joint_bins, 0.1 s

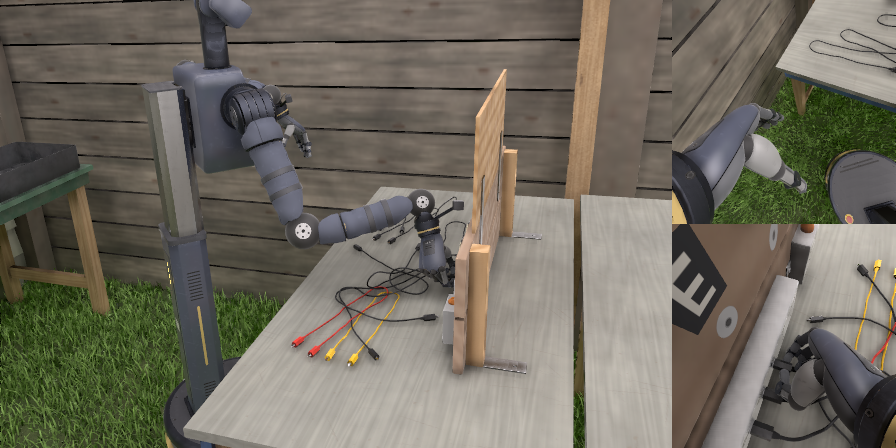R joints 7 27 18 87 -2 -91 129, 461 -573 49, 55 -9 -83, -67 -64 -38, 2, tips 16 35 105, 18 58 108, 7 45 63, -10 44 56, -22 42 51. L joints 21 92 -39 125 78 -50 50, 389 331 192, -27 -33 -90, -95 -9 31, 96, tips 15 12 123, 21 -106 124, 4 -106 125, -13 -107 122, -28 -104 102. Torso joints 782. Base. Camera -420 -1780 828, 38 84 -38, 90 -43 -5

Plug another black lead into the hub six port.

128 128 128 128 128 128 128 13 128 127 129 128 129 128 128 128 128 128 128 128 128 128 128 128 128 128 128 128 128 128 255 128 128 128 128 128 128 128 128 128 128 128 128 128 128 128 128 128 128 128
